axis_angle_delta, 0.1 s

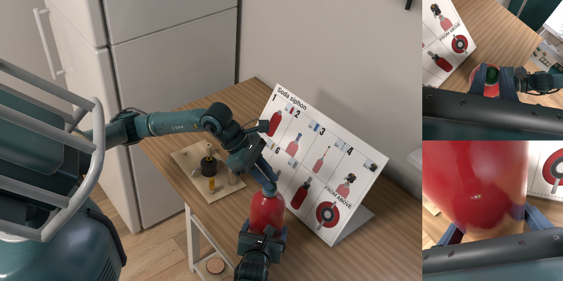R 536 190 64, 47 82 -32, 87 -50 1, 91. L 530 184 258, 54 -46 -71, -65 -76 0, 22. Base. Camera 210 -507 1075, 18 72 -67, 97 -24 0

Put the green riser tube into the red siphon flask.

right position: 0.0 0.0 0.0; rotation: -0.49 -0.87 0.04 0.3; gripper: 8.0
left position: 0.0 0.0 0.0; gripper: 2.8
base: 0.0 0.0 0.0
